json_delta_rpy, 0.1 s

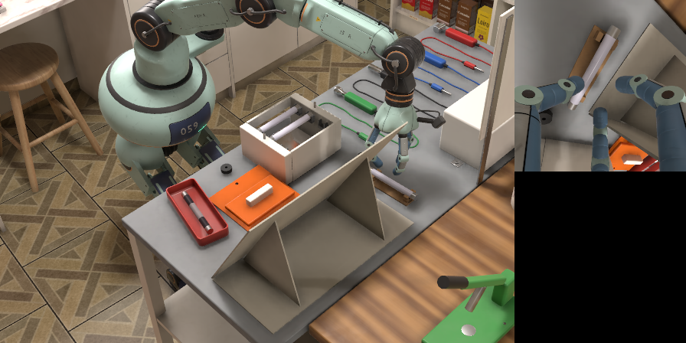R 663 97 81, 12 -21 -97, 1 -98 21, 40, tips 0 -28 147, 24 14 147, -24 14 147. Base. Camera 1427 -918 1218, -57 47 -67, 68 73 -7

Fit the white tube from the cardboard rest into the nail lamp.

{}
